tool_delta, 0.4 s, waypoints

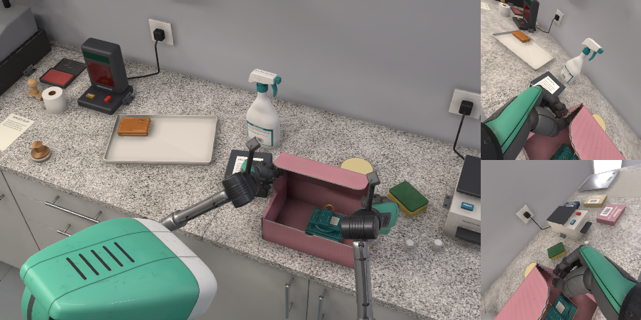R 261 1109 928, -22 53 82, 95 30 6, 3, tips 17 36 125, 24 53 126, 4 55 127, -12 52 121, -28 53 109. L 41 1106 1026, 76 52 39, 59 -30 -75, 4, tips 17 -36 124, 23 -55 127, 5 -56 126, -12 -51 122, -27 -49 109. Base. Camera 1295, -3 72 70, 100 5 0

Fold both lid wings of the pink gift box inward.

R454500505509521482497t501523490i496485494m500490495r500500500l500500500 L453502505491520519496t501476490i497515494m499509496r500503499l500500500 B501500500
